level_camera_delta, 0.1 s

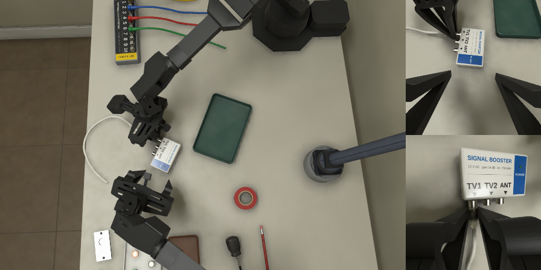R -134 936 235, 4 95 -30, -38 -26 -89, 11. L -124 894 112, 20 83 53, 93 1 -37, 66. Camera 955, 0 97 25, 100 0 0

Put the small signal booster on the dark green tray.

R500500500500500500490 L500503503500501500500
